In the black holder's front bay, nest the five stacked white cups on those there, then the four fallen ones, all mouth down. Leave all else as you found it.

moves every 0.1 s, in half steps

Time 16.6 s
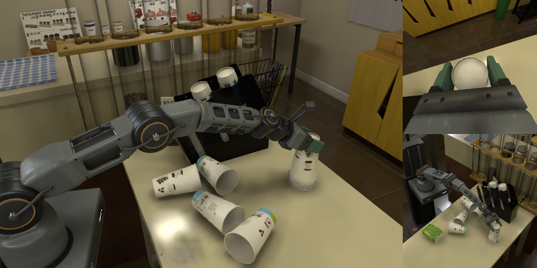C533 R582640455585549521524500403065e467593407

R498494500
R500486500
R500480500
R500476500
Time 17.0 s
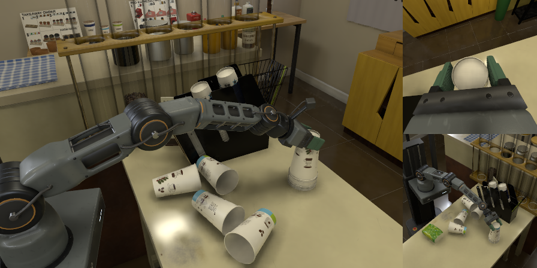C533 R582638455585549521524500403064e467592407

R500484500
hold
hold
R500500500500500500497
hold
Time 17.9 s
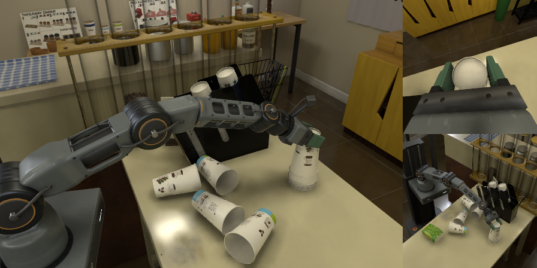C533 R582636455584549521524500403062e467591406

hold
hold
R500474498
R500446498
R498418500
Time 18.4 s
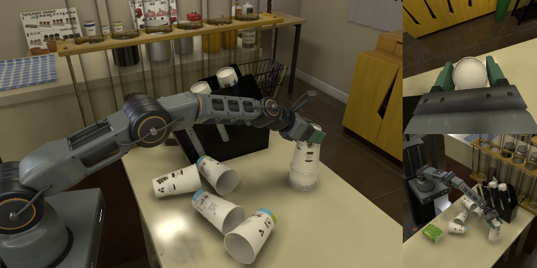C533 R582632455585549521524500403062e466588406

R498406500500500500497
R500394500
R498394500
R485406503
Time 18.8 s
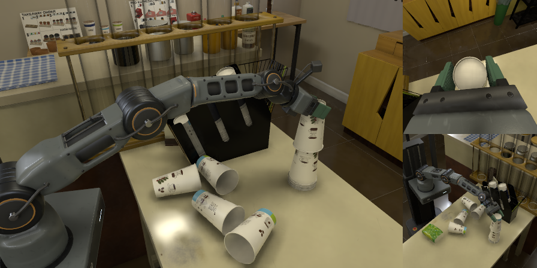C533 R582611455585549521524500403060e464583405

R468418507499500496500
R444432514499500496497
R425440523
R415444524500500498500
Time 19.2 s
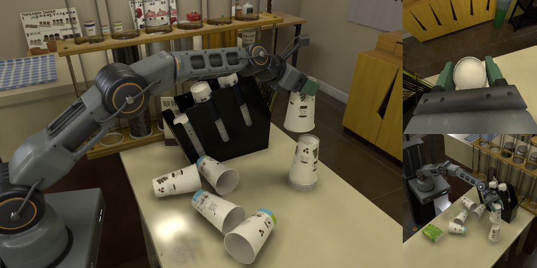C533 R573594457585548521524499403059e455567404

R409446523498500498500
R403450522498500498497
R399452521501498496500
R400456517501498496500
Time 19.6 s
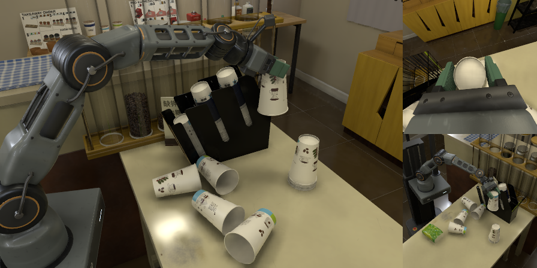C533 R549581462587545521525498403057e438551401

R396458516501498496500
R394462516501498494497
R396466516502498492500
R396472516504496493500
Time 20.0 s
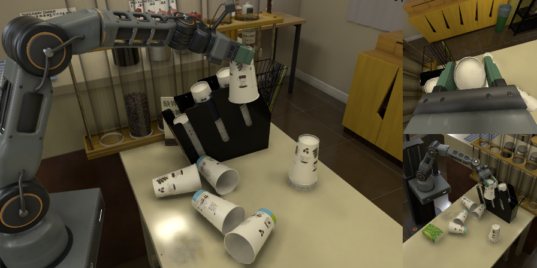C533 R526573465589540523526498404056e422541395

R392476517504496493500
R392486517504496491500
R391496521505494489497
R393508524505494489500
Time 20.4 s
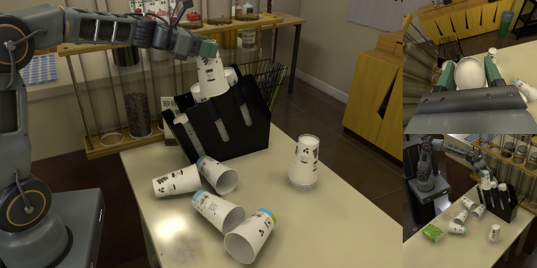C533 R506569468590534527529499404055e410536387

R394518526505494489500
R399532529506492489500
R403544530506492489500
R414550528505492489500
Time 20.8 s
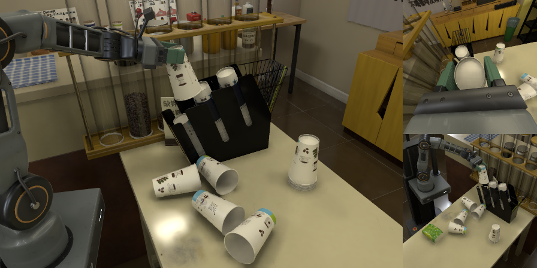C533 R480575474591524534535500406054e404535384

R427550525505492489500
R447544519504492493500
R464534515503494495500
R482520506
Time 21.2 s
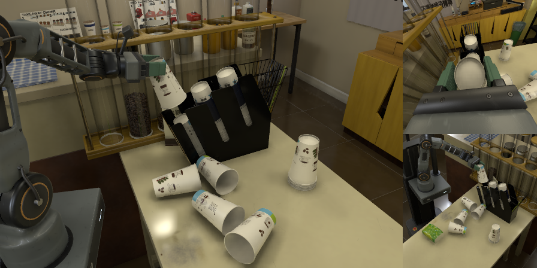C533 R468584478591517539539500408054e403535387

hold
hold
R502500500
hold
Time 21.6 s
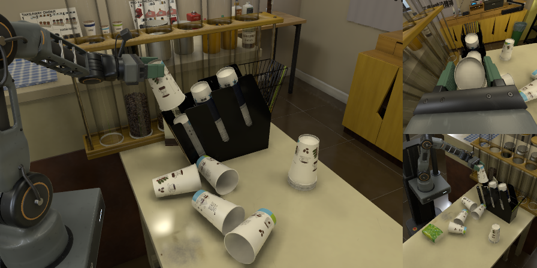C533 R467585478591516539540500408054e403536387

hold
R508514500500500502500
R516532501501500504500
R519548506
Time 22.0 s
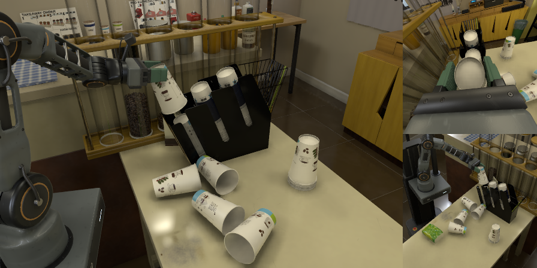C533 R469590479590518539540502408054e404536389

R519556508
R523568509500498500500
R528578512
R528584512
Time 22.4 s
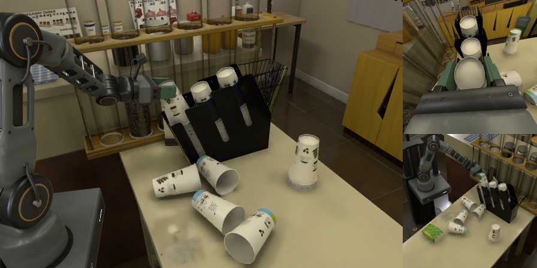C533 R474603480590518540540502408054e409539399

R528584512
R525576509
R521564509
R515546507
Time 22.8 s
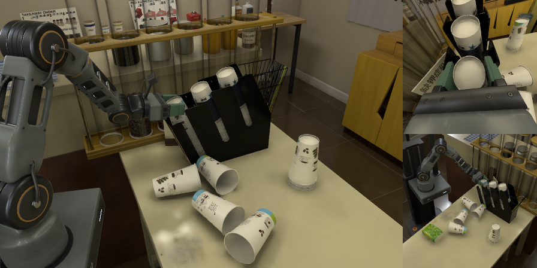C533 R480621483590518540540502408057e415546412

R511534505500500500513
R506520501
hold
hold
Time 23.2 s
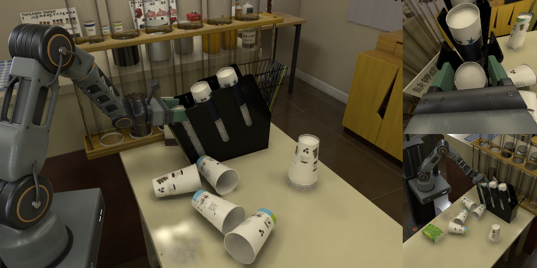C533 R481624483590517540540502408069e417549415

hold
hold
hold
hold
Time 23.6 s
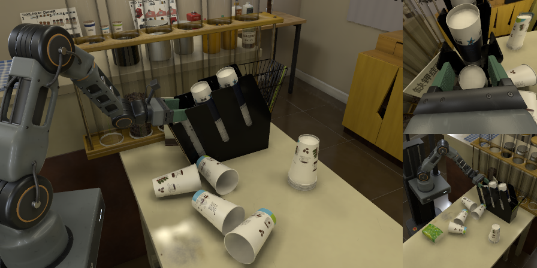C533 R481624483590517540540502408069e417549415

hold
hold
R481486492
R467470483500500502510
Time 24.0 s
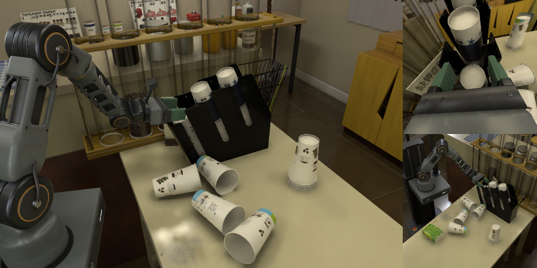C533 R478622482590518540540501408069e416548414

R483456468496504507500
R513448458495508515500
R546444449492510517500
R567446445492512517500
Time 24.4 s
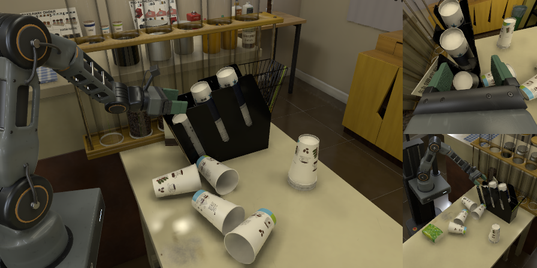C533 R483611473590528533535501406079e412540401

R583452446493510515500
R591464450493510515500
R598478456493510515500
R600492464493508513500
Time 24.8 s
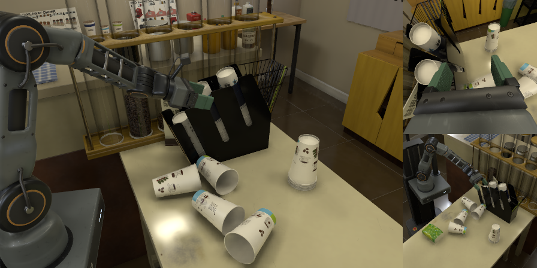C533 R503604463588540525528500404079e415539394

R605506470495506513500
R606516476495506511500
R606522482496506509500
R605528486496504509500
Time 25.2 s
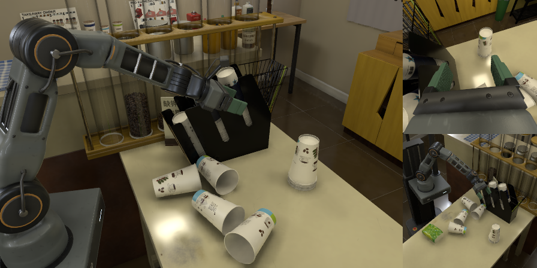C533 R526608459585548521524499403079e426543397

R605530486496502507500
R605534486499502506500
R603538486
R601542487500500502500
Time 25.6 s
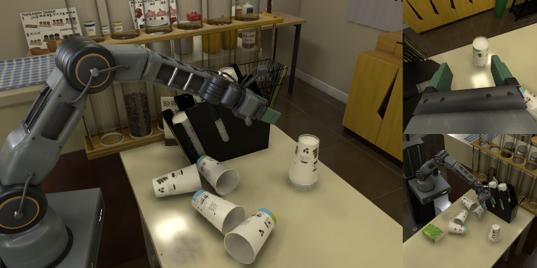C533 R549615456583552519523499403079e442553402

R597546486500500502500
R597552486
R586554490502500500500
R571554495
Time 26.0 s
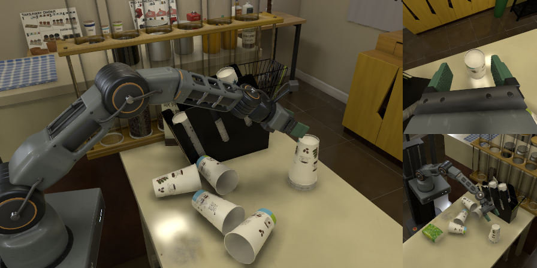C533 R569626453583553520523500403079e456569404

R551546499
R533538501500498500500
R516522503
hold
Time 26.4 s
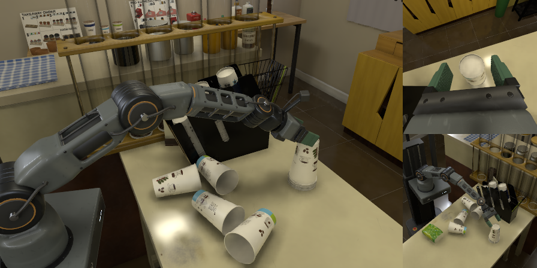C533 R575632454583552521524500403079e463580405

hold
hold
hold
hold
R510518502500500500497
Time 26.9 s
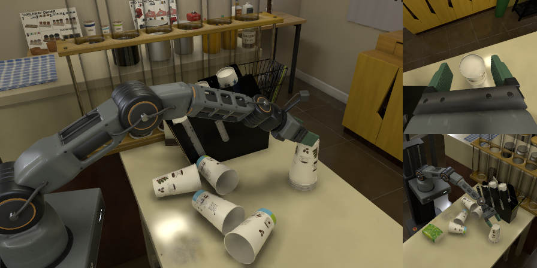C533 R575632454583552521524500403079e463580405

R522534503
R528542504502500502500
R523536505502500502497
R518526504
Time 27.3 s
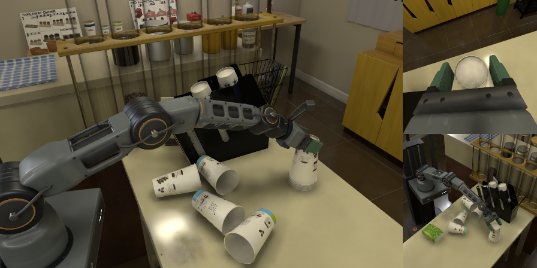C533 R580641455582554521524501403073e467591406

R512518501500502500497
R506510499
R502502500500500500497
hold
